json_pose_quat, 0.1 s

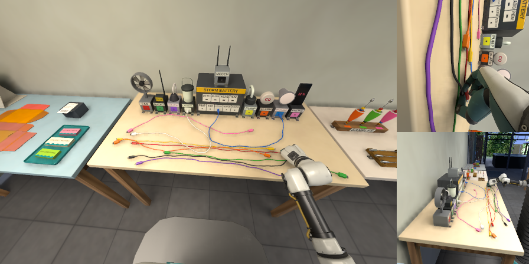R 485 -435 3, 39 -62 -68, 85 53 0, 2, tips 17 34 107, 18 59 109, 7 44 74, -10 40 66, -21 39 60. Base. Camera 93 2 583, 67 6 -74, 8 -100 -1
{"arm": {"position": [0.485, -0.435, 0.003], "rotation": [0.348, 0.444, 0.803, -0.193], "gripper": 0.002, "thumb": [0.017, 0.034, 0.107], "index": [0.018, 0.059, 0.109], "middle": [0.007, 0.044, 0.074], "ring": [-0.010, 0.040, 0.066], "little": [-0.021, 0.039, 0.060]}, "base": [0.000, 0.000, 0.000]}

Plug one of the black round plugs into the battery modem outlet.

{"arm": {"position": [0.485, -0.435, 0.002], "rotation": [0.347, 0.444, 0.803, -0.193], "gripper": 0.000, "thumb": [0.019, 0.044, 0.100], "index": [0.021, 0.047, 0.101], "middle": [0.007, 0.044, 0.072], "ring": [-0.010, 0.040, 0.064], "little": [-0.021, 0.039, 0.058]}}
